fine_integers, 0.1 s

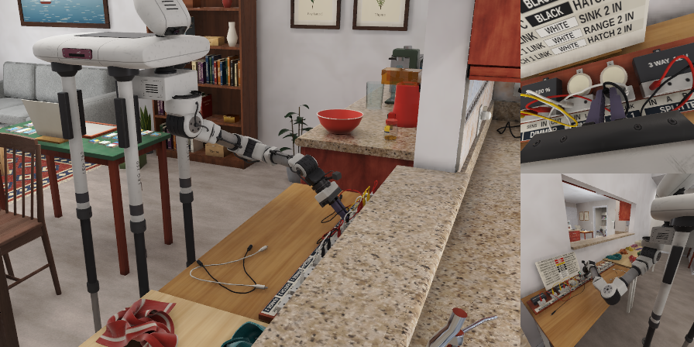R 813 136 804, 68 0 -73, -1 -100 -1, 11. Base. Camera 1321 -1523 1564, -43 84 -33, 89 45 -1
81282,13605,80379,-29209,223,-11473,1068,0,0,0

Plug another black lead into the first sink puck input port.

81204,13625,80282,-29180,221,-11571,0,-5,-1,1
